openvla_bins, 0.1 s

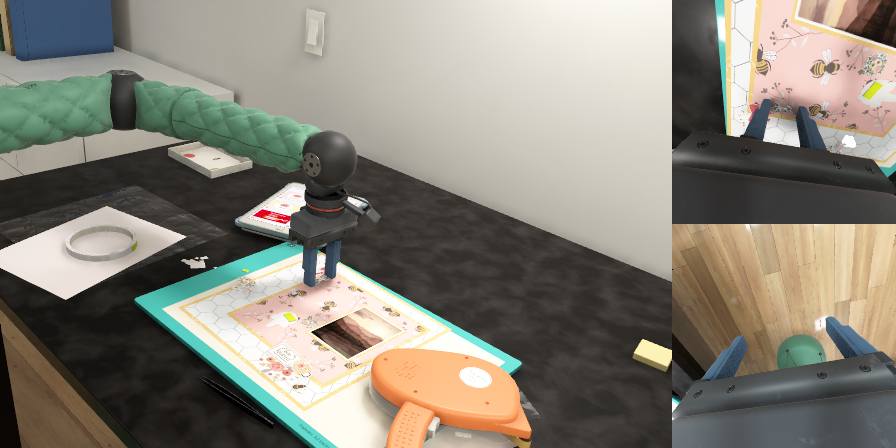R -341 308 293, -8 90 44, -70 26 -66, 110. L -27 86 1139, -8 90 44, -73 25 -64, 37. Camera 603, 8 -90 -44

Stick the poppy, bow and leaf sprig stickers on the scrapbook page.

128 128 128 128 128 128 255 128 129 128 128 128 128 84
